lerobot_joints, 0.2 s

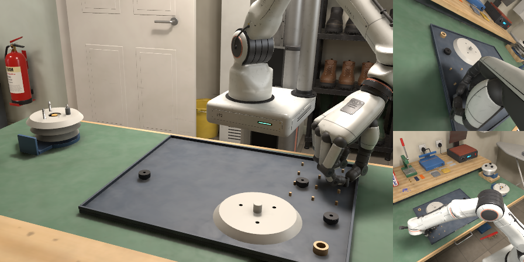R joints -54 33 93 -63 71 91, 528 413 839, 0 0 -100, 84 -55 0, 0, tips 24 50 154, 26 80 156, 9 62 100, -14 57 90, -30 56 81. Torso joints 440. Base. Camera 1359 528 1263, -81 -46 -36, -50 87 0
{"j1.pos": -53.6, "j2.pos": 32.7, "j3.pos": 92.8, "j4.pos": -63.4, "j5.pos": 71.5, "j6.pos": 91.3, "grip.pos": 0, "thumb_x.pos": 24.4, "thumb_y.pos": 50.5, "thumb_z.pos": 153.9, "index_x.pos": 26.1, "index_y.pos": 80.1, "index_z.pos": 156.1, "middle_x.pos": 8.9, "middle_y.pos": 61.6, "middle_z.pos": 100.5, "ring_x.pos": -14.1, "ring_y.pos": 56.9, "ring_z.pos": 90.0, "little_x.pos": -29.8, "little_y.pos": 56.0, "little_z.pos": 80.6, "t1.pos": 440.4, "forward.pos": 0.0, "left.pos": 0.0, "turn_left.pos": 0.0}

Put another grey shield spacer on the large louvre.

{"j1.pos": -53.6, "j2.pos": 32.7, "j3.pos": 92.8, "j4.pos": -63.3, "j5.pos": 71.5, "j6.pos": 91.3, "grip.pos": 0, "thumb_x.pos": 25.0, "thumb_y.pos": 53.7, "thumb_z.pos": 152.8, "index_x.pos": 26.9, "index_y.pos": 76.8, "index_z.pos": 154.8, "middle_x.pos": 8.9, "middle_y.pos": 61.6, "middle_z.pos": 96.4, "ring_x.pos": -14.1, "ring_y.pos": 57.5, "ring_z.pos": 86.0, "little_x.pos": -29.0, "little_y.pos": 56.8, "little_z.pos": 77.9, "t1.pos": 440.5, "forward.pos": 0.0, "left.pos": 0.0, "turn_left.pos": 0.0}
